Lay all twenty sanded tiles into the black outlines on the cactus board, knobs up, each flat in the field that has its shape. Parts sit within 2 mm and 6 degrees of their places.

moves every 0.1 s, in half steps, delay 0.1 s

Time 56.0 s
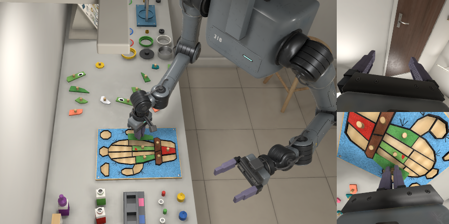C549 R498852521500600500430500429010e546790593 L563766414413503451549500413094e672777503

R502540501
R502526501
R500508500500500500500
hold
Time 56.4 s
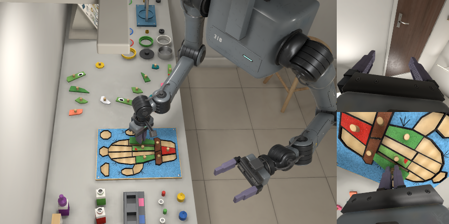C549 R499858521500600500428500430010e550790590 L563766413413503451549500413094e672777503

hold
R498504499
R498508499
R498510499
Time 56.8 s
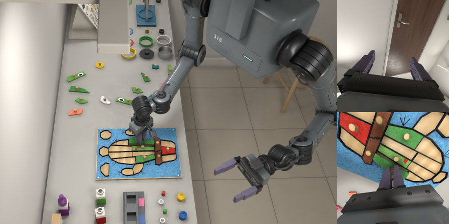C549 R499858521500600500428500430010e550790589 L563766414413503451549500413094e672777503

R500510500
R500508500
R500508500
hold
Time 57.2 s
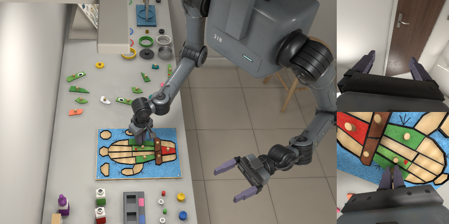C549 R498860521500600500428500430010e552790588 L563766414413503451549500413094e672777503

R500502500
hold
hold
R500500500500500500510
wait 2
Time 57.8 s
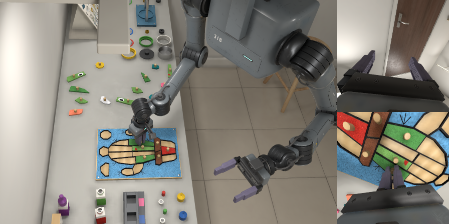C549 R498861521500600500428500430010e552790587 L563766414413503451549500413094e672777503

hold
R500496500
R500474500
R497454501
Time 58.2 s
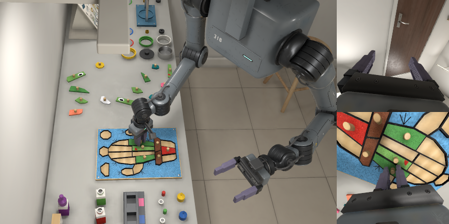C549 R498861521500600500428500430020e552790588 L563766414413503451549500413094e672777503

R488458512
R478472525500498500500
R462484547500494500500
R444488563500492500500
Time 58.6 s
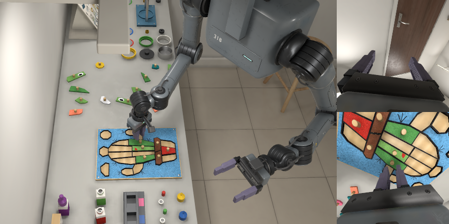C549 R495852525500600500429500429020e548790594 L563766414413503451549500413094e672777503

R428492580500490500500
R420498590500490500500
R417502595500490500500
R417502595500488500500
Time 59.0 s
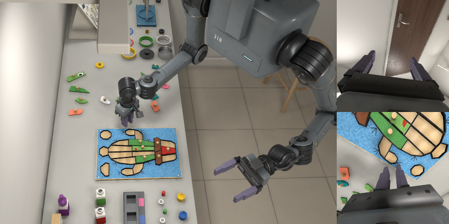C549 R479851543500600500435500424020e553790590 L563766414413503451549500413094e672777503

R416500594502488501500
R414500593502488501500
R415500596502488501500
R416500594500488500500
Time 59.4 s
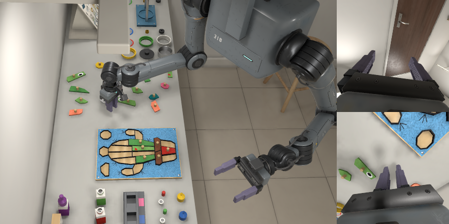C549 R461851564501600500442500419020e546791583 L563766414413503451549500413094e672777503

R416500594500488500500
R416498594501490503500
R416498594501490503500
R417500595502488501500
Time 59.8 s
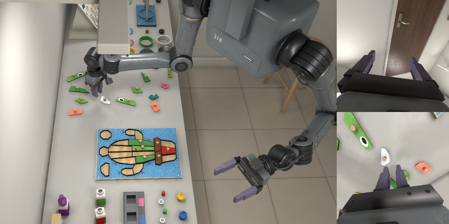C549 R442851585500600500449500414020e529791580 L563766414413503451549500413094e672777503

R416500594502488501500
R416500594500490500500
R422508588500490500500
R430516581502490501500
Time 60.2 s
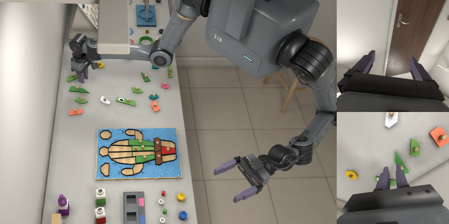C549 R424851605501600499456500410020e509785586 L563766414413503451549500413094e672777503

R448528560501492503500
R465534540
R486526518500498500500
hold
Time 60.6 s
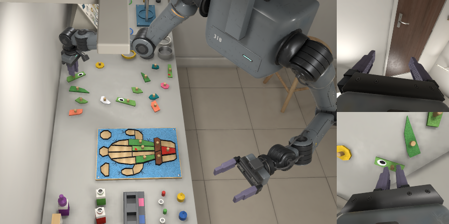C549 R414857617500600499461500408020e497778591 L563766414413503451549500413094e672777503

hold
hold
R501512498
R503522499
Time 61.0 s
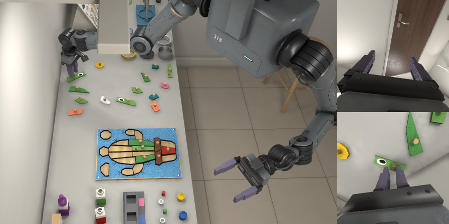C549 R414858617501600499461500408020e497778591 L563766414413503451549500413094e672777503

R503524499
R500520500
R500512500
hold
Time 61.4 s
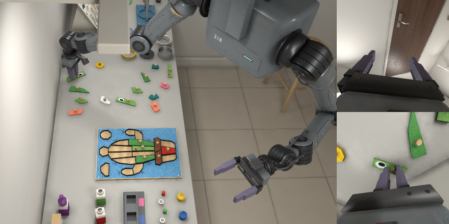C549 R414863617501600500461500408020e495777591 L563766414413503451549500413094e672777503

hold
R500500500502500501479
hold
R501500498500500500500
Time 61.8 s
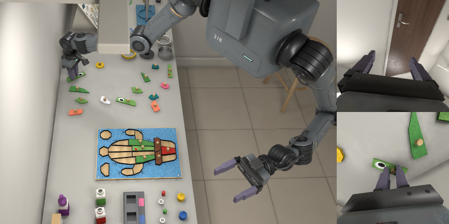C549 R414863617500600500461500408020e496778591 L563766414413503451549500413094e672777503

hold
R500500500
hold
hold
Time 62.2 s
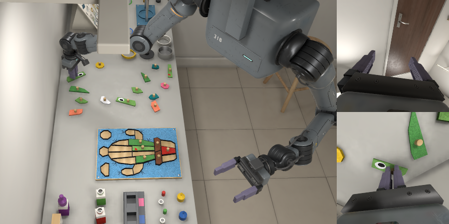C549 R414863617500600500461500408010e496778591 L563766414413503451549500413094e672777503

hold
R500476500
R501452498
R507448488500502500500
R516458472500504500500
